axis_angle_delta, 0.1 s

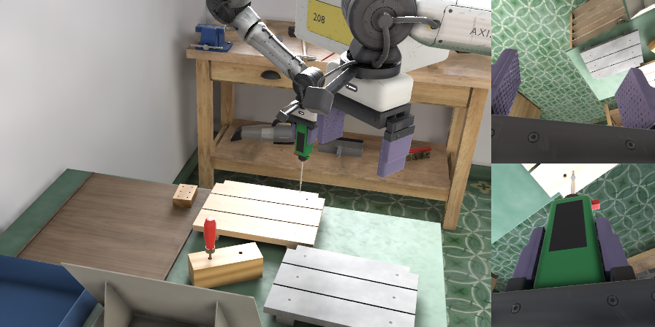R -132 -319 265, 0 0 -100, 25 -97 0, 42. L 461 410 733, 0 0 -100, 0 -100 0, 94. Base. Camera 979 856 1088, -53 -69 -50, -80 60 2

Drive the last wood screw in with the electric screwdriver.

right position: -1.3 1.4 -1.1; rotation: 0.43 0.90 -0.06 0.2; gripper: 3.2
left position: 0.0 0.0 0.0
base: 0.0 0.0 0.0
